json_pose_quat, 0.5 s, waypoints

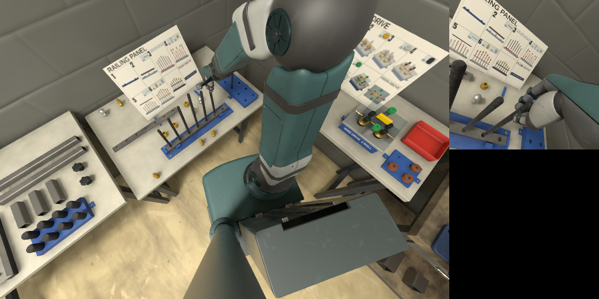R 507 74 238, 0 0 -100, 99 13 0, 0, tips 15 37 125, 23 57 126, 6 46 124. Base. Camera -6 157 814, 35 -10 -93, -28 -96 0
{"arm": {"position": [0.507, 0.074, 0.238], "rotation": [0.001, -0.661, -0.750, -0.001], "gripper": 0.000, "thumb": [0.015, 0.037, 0.125], "index": [0.023, 0.057, 0.126], "middle": [0.006, 0.046, 0.124]}, "base": [0.000, 0.000, 0.000]}

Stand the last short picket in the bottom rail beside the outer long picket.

{"arm": {"position": [0.503, 0.072, 0.225], "rotation": [0.001, -0.661, -0.751, -0.001], "thumb": [0.016, 0.048, 0.121], "index": [0.021, 0.046, 0.122], "middle": [0.006, 0.045, 0.123]}, "base": [0.000, 0.000, 0.001]}
